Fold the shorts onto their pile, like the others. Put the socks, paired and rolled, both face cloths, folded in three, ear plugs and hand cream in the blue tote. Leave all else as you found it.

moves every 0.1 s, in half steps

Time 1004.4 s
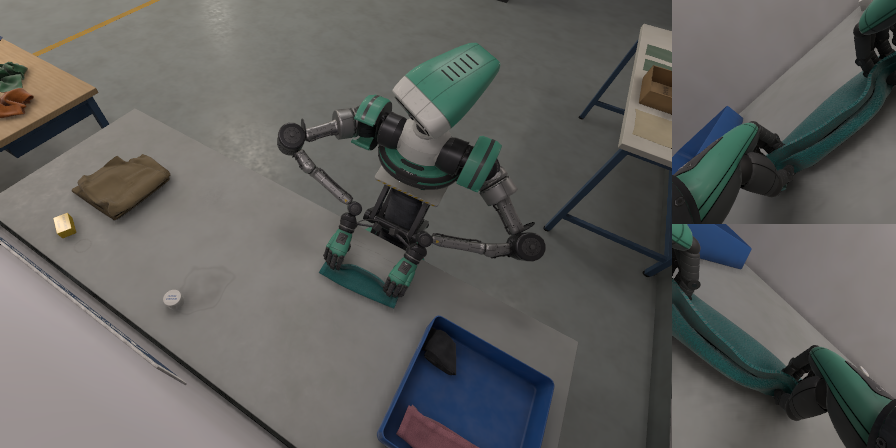C555 R517786402490597478461476411004t517540622i520560625m504559625r487555622l472557610e471707483 L562785379487597481558523578004t517460622i521440625m504441625r487445622l473443609e668737397

R499472496498500501500 L498472494498500501500t500490497r500501500l500501500
R498468494e500480503 L496468493498500501500e498486491
R498466494e498478504 L496468493497500503500r500501500e497486490
R496466493497500500500e498480507 L495466491t500489496i500511496m500504498r500501500l500501500e498488491
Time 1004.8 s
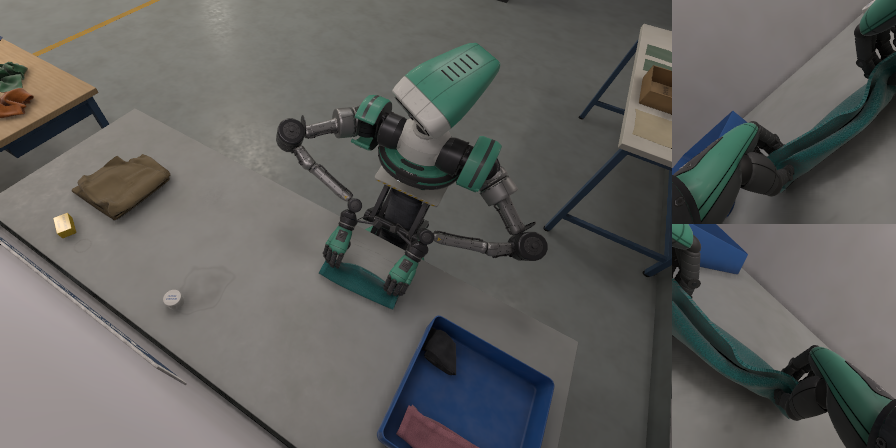C555 R516780401489597477461475412004t517540622i520560625m504559625r487555622l472556610e471703484 L561779378485597480557525578004t517460622i521440626m504441625r487446622l473444609e668734395

R494462490 L493462488497500503500e496490493
R491454486498500501500 L490454485e494488492
R489448481497500503500i500490497 L488448479495500504500i499511497e491486489
R487442475494500502500 L484442472495500504500
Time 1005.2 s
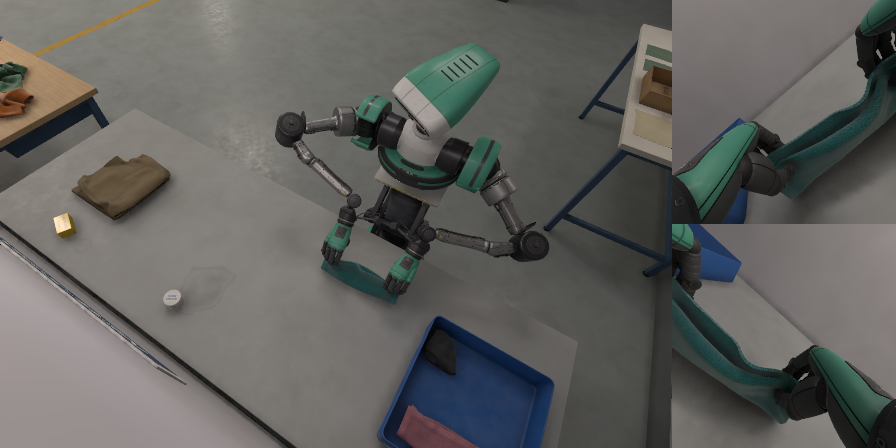C555 R514770398489596475461472412004t517540622i520560625m504559625r487555622l472556610e470698485 L559769374483596477557528577004t517460622i522441626m504441625r487446622l473445609e667731393

R483438470494500502500m501496499 L482438466495500504500r500501500
R479434466494500502500r500499500 L479436463494500502500i499511496m501505499l500501500
R478438464494500502500t500511496e506474500 L478438461494500502500
R479444463494500502500e507472496 L478442461495500504500t500488496
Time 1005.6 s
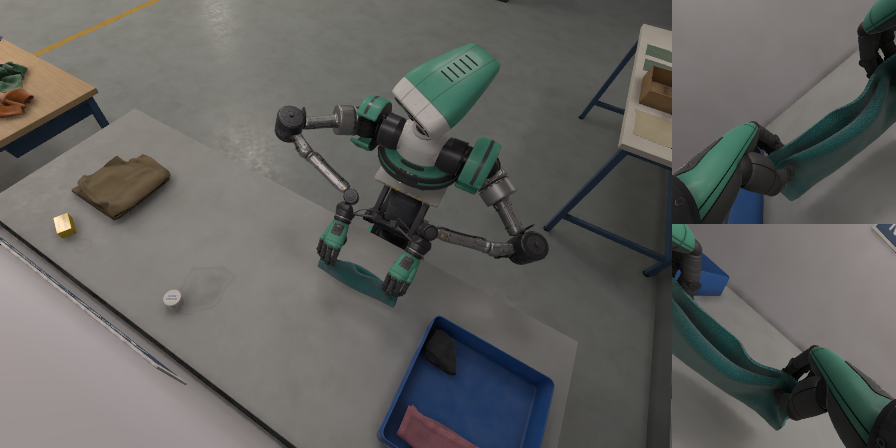C555 R510757390487595471461468414004t517540622i521560625m504559625r487554622l472556610e470693487 L554756366481595474556532576003t517460623i521441626m504442625r487447622l473445609e663729390

R479452463l500499500 L478450458i499511496r500501500
R481458461 L476458460497500503500
R479468463498500501500 L476470460i499512496m500505498l500501500
R476472460 L477474457
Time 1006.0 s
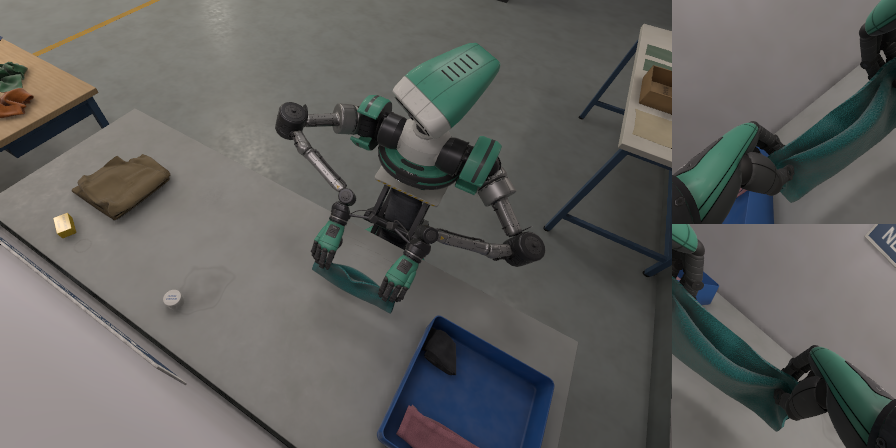C555 R505748382486594469462466414004t517540622i521560625m504559625r487554622l472556610e472690485 L549747357480594472556534576003t517460623i521441626m504442625r487448622l473446609e658726387

R474474457 L474476454
R473476452e510488484 L472476451
R472478451e512490477 L470478449t500487495
R472480451499500498500e513492476 L472480451
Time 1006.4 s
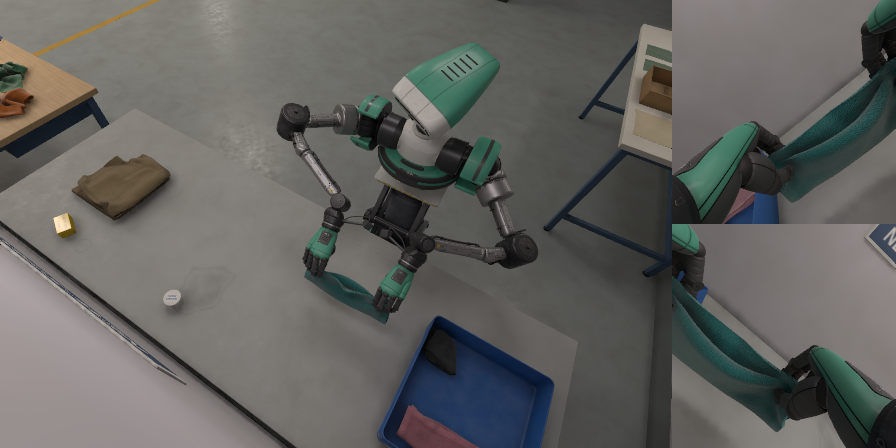C555 R499743372485594469462466414004t517540622i521560625m504559625r487554622l472556609e474688481 L543742347480594472556534576003t517460623i521441626m504442625r487448622l473447609e650725385

R473482452 L472482451
R475484455 L474486454
R478486458 L477486457
R479488463 L479488463
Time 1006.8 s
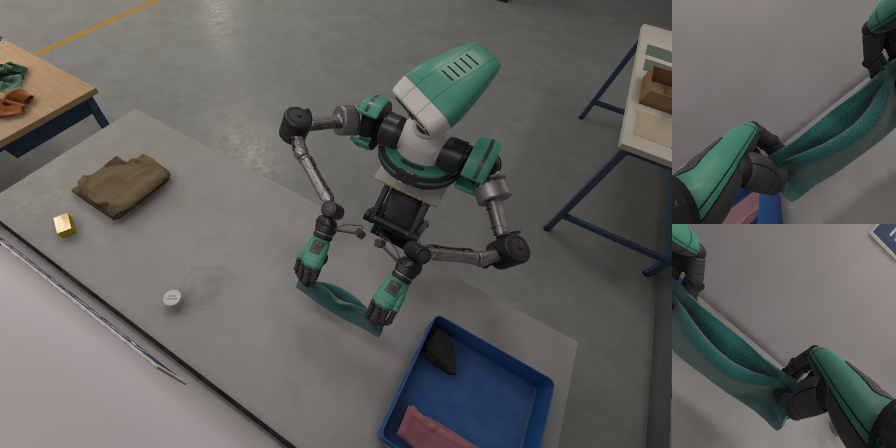C555 R494740362486594469461466414004t517540622i521560625m504559625r487554622l472556609e477688476 L537739336480594472556534576003t516460623i521441626m504442625r487448622l473447609e643723383

R484490472 L484492472
R487494482 L489494481e486490496
R495496491 L494496490
hold
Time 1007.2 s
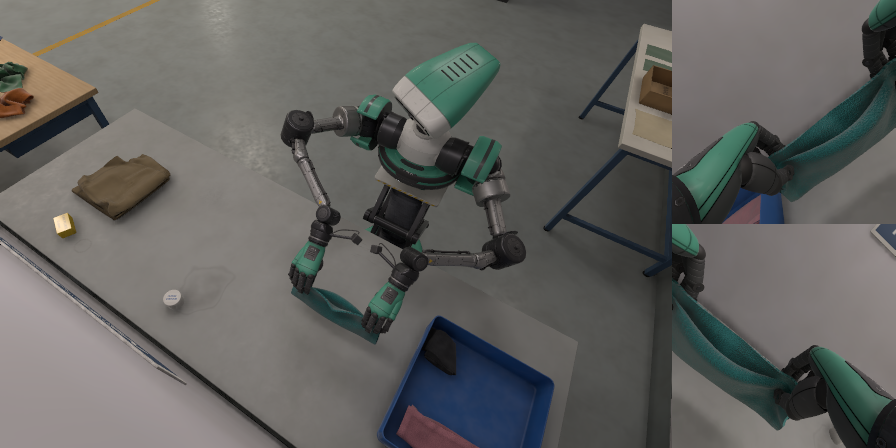C555 R491739357486594469461466414004t517540622i521560625m504559625r487554622l472556609e478688473 L534738332480594472556534576003t516460623i521441626m504442625r487448622l473447609e639722383

R500500500
hold
hold
hold
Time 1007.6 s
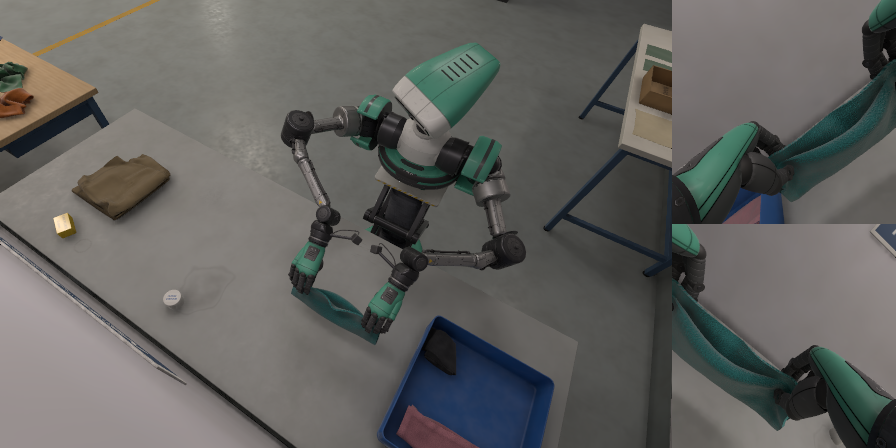C555 R491739357486594469461466414004t517540622i521560625m504559625r487554622l472556609e478688473 L534738332480594472556534576003t516460623i521441626m504442625r487448622l473447609e639722383

hold
hold
hold
hold
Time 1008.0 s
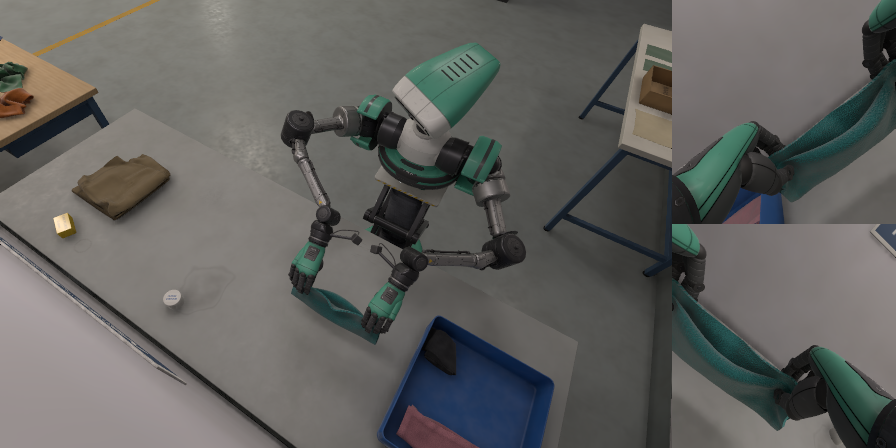C555 R491739357486594469461466414004t517540622i521560626m504559625r487554622l472556609e478688473 L534738332480594472556535576003t516460623i521441626m504442625r487448622l473447609e639722383

hold
hold
hold
hold
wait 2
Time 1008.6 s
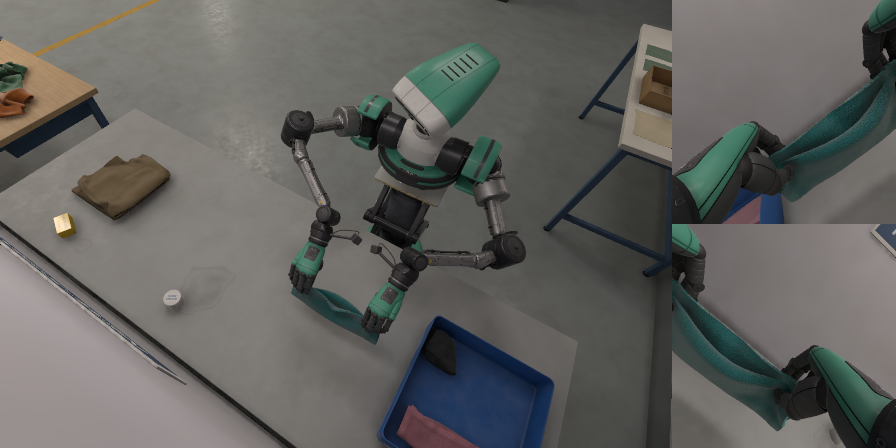C555 R491739357486594469461466414004t517540622i521560626m504559625r487554622l472556609e478688473 L534738332480594472556534576003t516460623i521441626m504442625r487448622l473447609e639722383

B500505500
B501512500
B502520500
B502528500
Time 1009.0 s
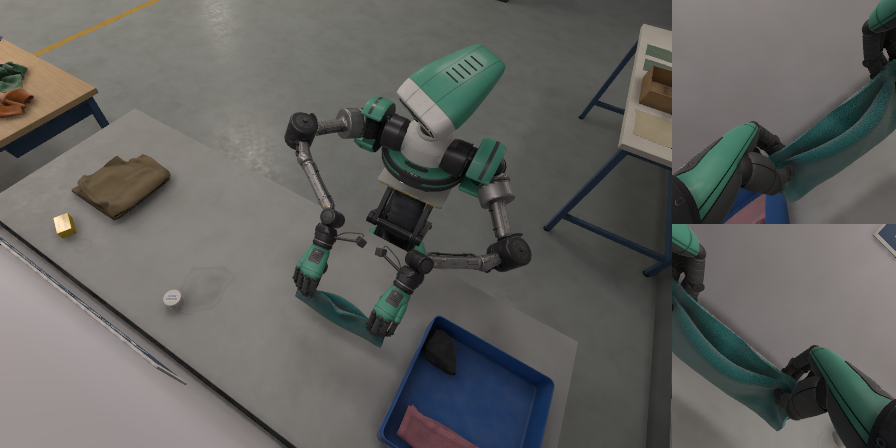C555 R495739353486594468461466414004t517540622i521560626m504559625r487554622l472556609e482688470 L539737328480594472556535576003t516460623i521441626m504442625r487448622l473447609e643722380

B503536500
B503542500
B504548501
B504554501
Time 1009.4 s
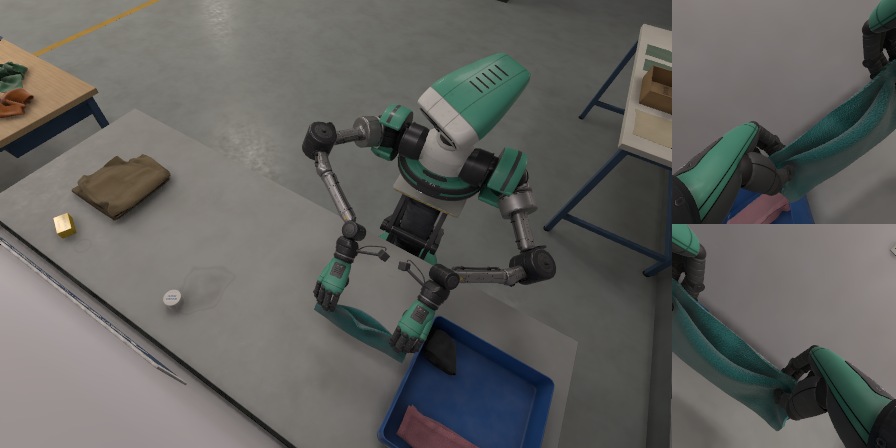C555 R512739342486594468462465414004t517540622i521560626m504559625r487554622l472556609e497688460 L555737317480594472555535576003t516460623i521441626m504442625r487448622l473447609e658722370

B505558500
B505562500
B506565500
B506567500
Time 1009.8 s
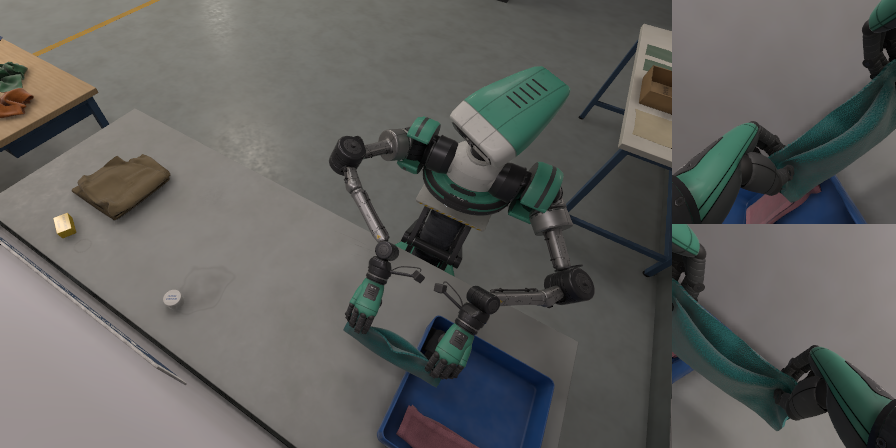C555 R534739326486594469462466414004t517540622i521560626m504559625r487554622l472556609e518688445 L578737301480594472555535576003t516460623i521441626m504442625r487448622l473447609e680722355

B505567501
B505567501
L501498502 B506566500
B506563500
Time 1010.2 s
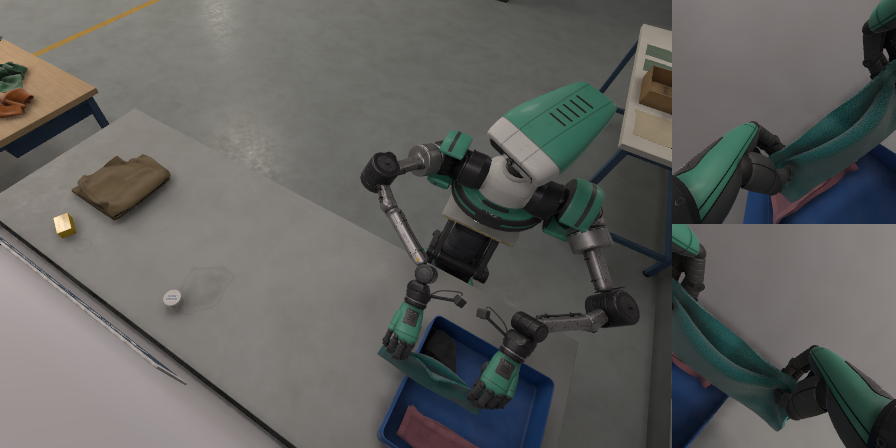C555 R558739310486594469462466414004t517540622i521560626m504559625r487554622l472556609e542688428 L602737285480594472555535576003t516460623i521441626m504442625r487448622l473447609e704722338

B505560500
B504556500
B504551500
B504544501
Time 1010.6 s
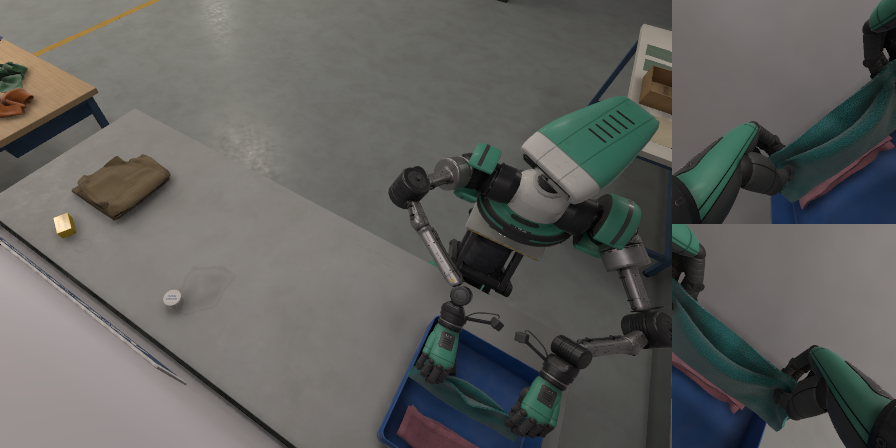C555 R578739296486594469462466414004t517540622i521560626m504559625r487554622l472556609e562688414 L622738271480594472555535576003t516460623i521441626m504442625r487448622l473447609e724722324

R497498503 B503538501
B502531500
B502523500
B501515500
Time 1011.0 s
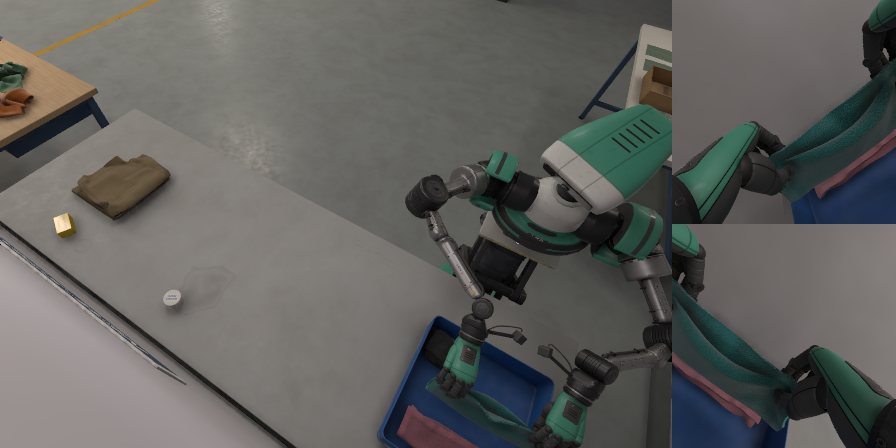C555 R588739289486594469462466414004t517540622i521560626m504559625r487554622l472556609e574688406 L632738264480594472555535576003t516460623i521441626m504442625r487448622l473447609e735722316

hold
hold
hold
hold
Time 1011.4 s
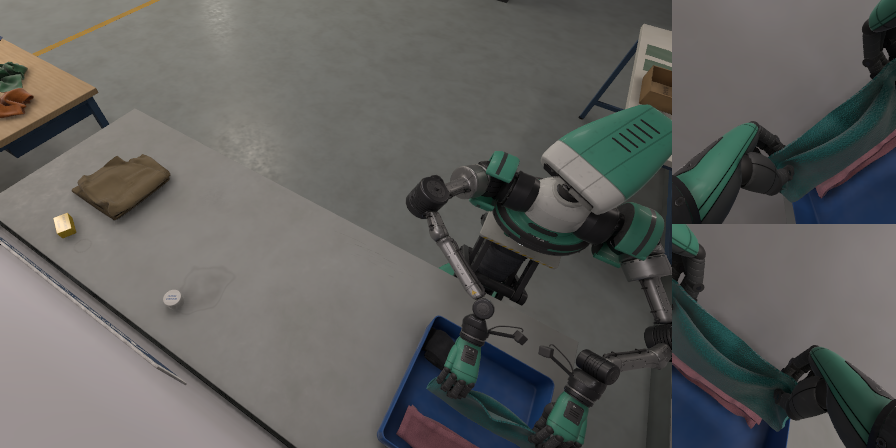C555 R588739289486594468462466414004t517540622i521560626m504559625r487554622l472556609e575688405 L631737264480594472555534576003t516460623i521441626m504442625r487448622l473447609e737722315

hold
hold
hold
hold
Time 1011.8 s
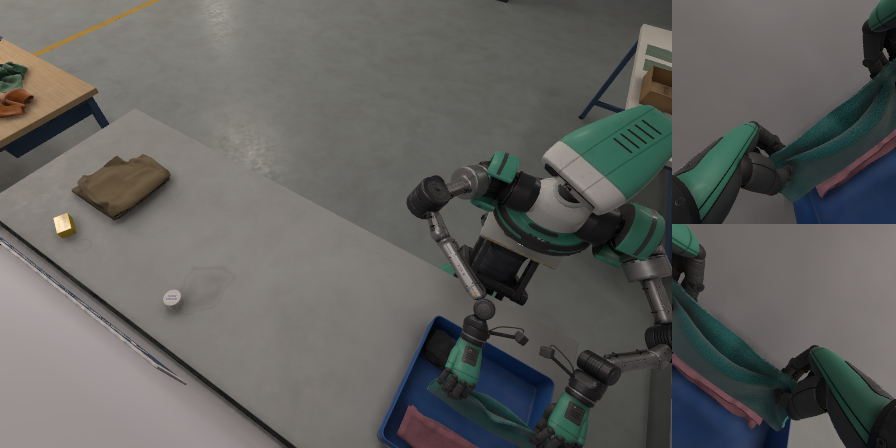C555 R588739289486594469462466414004t517540622i521560626m504559625r487554622l472556609e575688405 L632738264480594472555535576003t516460623i521441626m504442625r487448622l473447609e737722315

hold
hold
hold
R494512500 L494512500
R487526500 L487526500
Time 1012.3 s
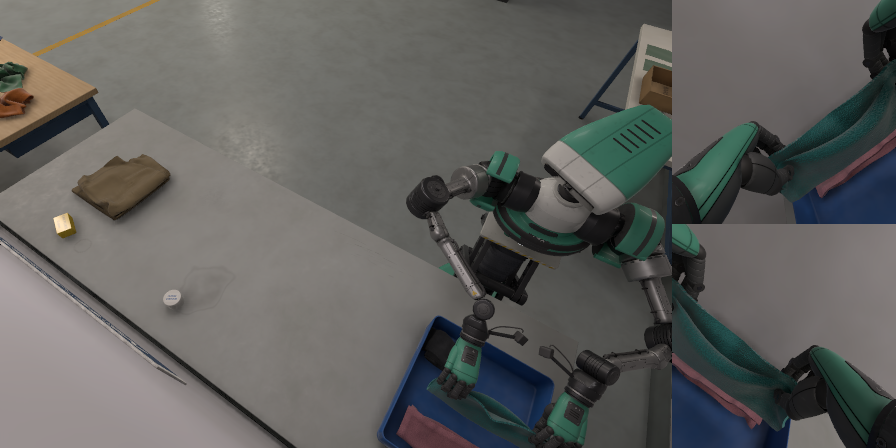C555 R588740289486594468462466414004t517540622i521560626m504559625r487554622l472556609e575689405 L632738264480594472555535576003t516460623i521441626m504442625r487448622l473447609e736722316

R483538501502500499500 L483538501502500499500
R483544501 L483544501
R484548500 L487548500502500499500
R490548501502500499500 L490548501
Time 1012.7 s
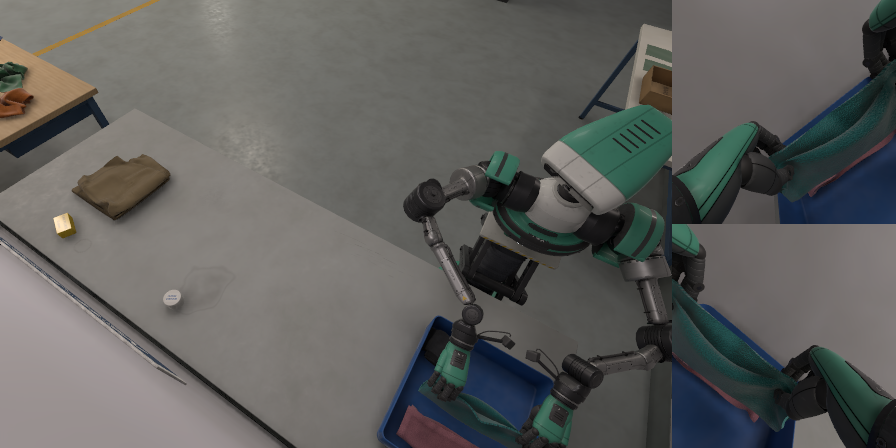C555 R584749289487594469462467414004t517540622i521560626m504559625r487554622l472556609e574693405 L628748264481594473556533576003t516460623i521441626m504442625r487448622l473447609e734726316

R496546501e500516494 L496546501502500499500
R500544500e504510492 L498544501r500501500
R500542500501500502500e502518493 L501544502502500499500
R501544502503500500500e502520493 L501544502
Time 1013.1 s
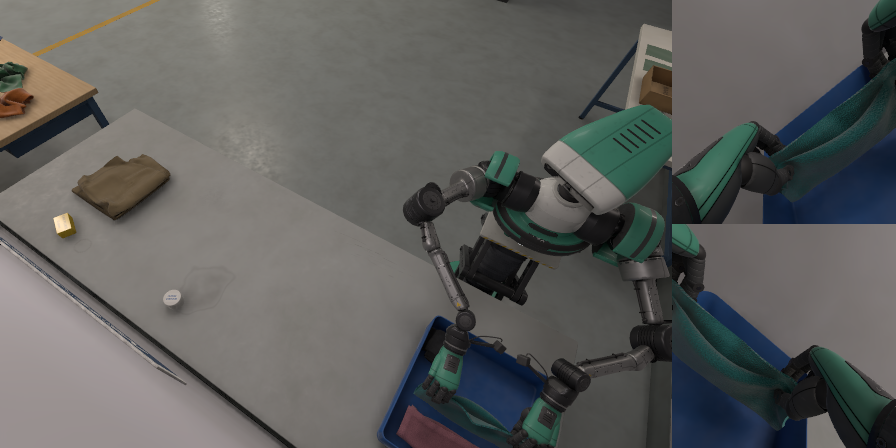C555 R584759289487595471462468413004t517540622i521560625m504559625r487554622l472556609e574697404 L627758264482595474556532577003t516460623i521441626m504442625r487449622l473447609e733730318

R501546502 L501546502502500499500
R501542502502500499500 L501544502
R501540502 L501540504503500500500
R503536503502500499500t500512496 L504536505504500499500
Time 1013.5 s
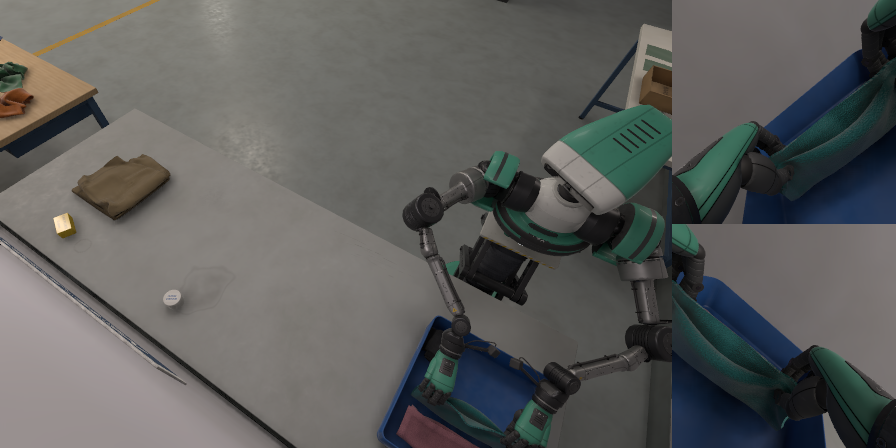C555 R584769290488595472462470413004t517540623i521560625m504559625r487554622l472556609e575702402 L628767265482595476556530577003t516460623i521441626m504442625r487449622l473447609e733733319

R504532507504500499500 L504532507503500497500e501504502
R506528510506500498500 L505528512505500496500
R507526515507500496500i500489497m500496498r500499500 L510524515506500495500
R511524519507500496500 L511524519506500495500
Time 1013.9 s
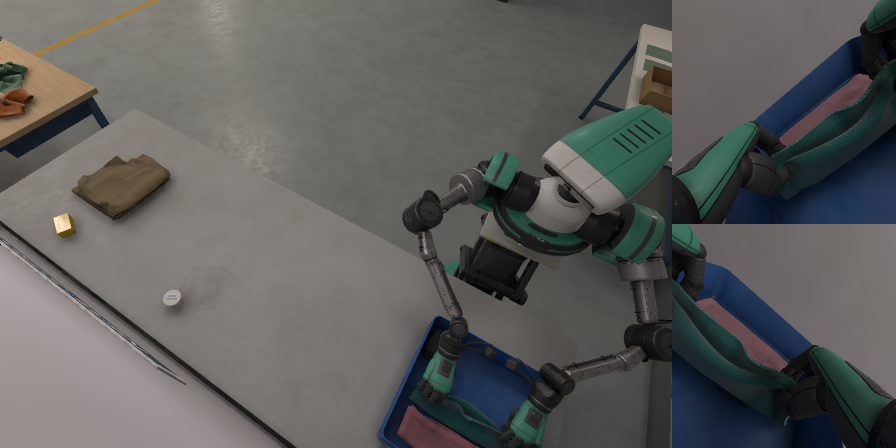C555 R585775292490597476461474412004t517540623i521560626m504559625r487554622l472556609e575704402 L629774267485597479557526578003t516460623i521441626m504442625r487449622l473447609e734734319

R511522519507500496500 L511522519506500495500m500505498
R511522519507500496500i499489496m500495498l500499500e500498500 L510522518506500495500
R510522518507500496500t500513495 L510522515507500496500
R509518514507500496500 L509520514507500496500
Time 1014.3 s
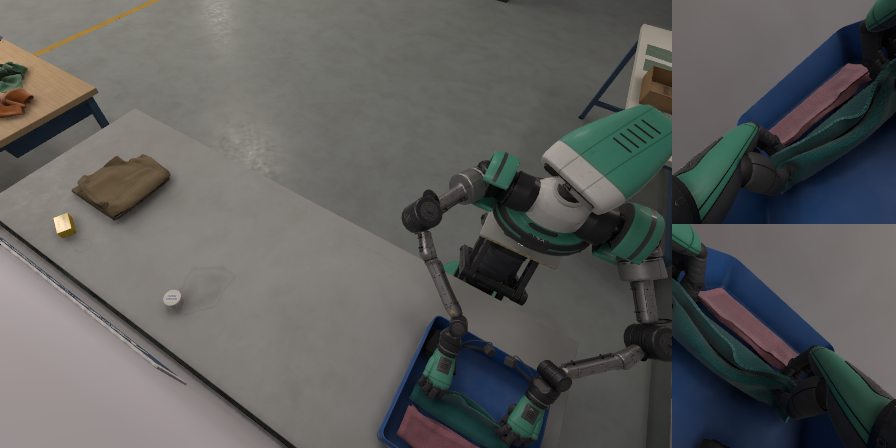C555 R588780296492598481460480410004t517540623i521559626m504558625r487553622l472555610e574705402 L631779271488598484558520579003t516460623i521441626m504443625r487449622l473447609e735736320

R507518512509500498500 L509518514506500495500
R507518512507500496500 L506516513506500495500i500512496
R506514510506500498500 L506514510505500496500
R504508507504500499500 L504510507503500497500
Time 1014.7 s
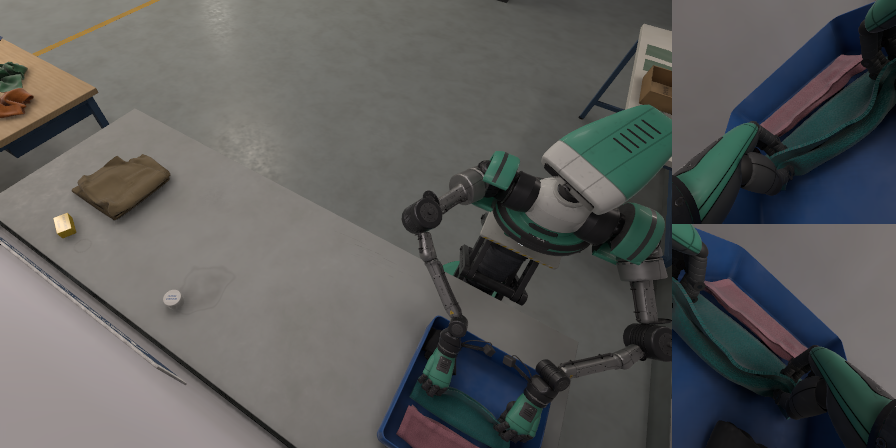C555 R589784299494599486460485410004t517540623i521559626m504558625r487553622l472555609e575705402 L633783274491599488558515580003t517460623i521442626m504443625r487449622l473447609e735736320

R501504504
L501500502502500499500
hold
hold
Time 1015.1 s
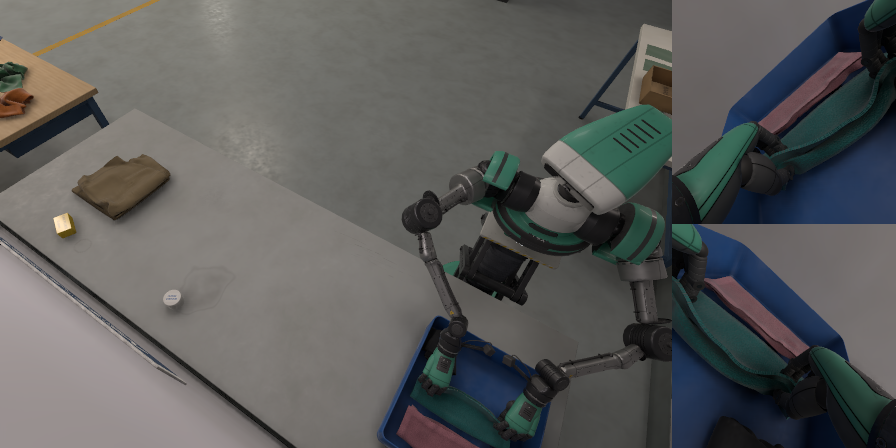C555 R589785299494599487460486409004t517540623i521559626m504558625r487553622l472555609e575706402 L633783274492599489558514580003t517460623i522442626m504443625r487449622l473447609e735737320

Rt500512496m500496499 L500500500
R501500502t499511496i499491497 Lt500491497i499509497m500503499r500498500l499498500
Rt499507497i500493497m500498499r500501500l500502500 L501502502t499499499i499503498m500500499r500494500l499495500
R503502503502500499500t498500500i500498499m500501500r500505500l500506500 L503502503502500499500t498505501i500499499m500498500r500493499l499492500
R501502504503500497500t498493501i500502500m500504500r500508500l500507500 L504502505t498508501i500497499m500495500r500492499l501493500
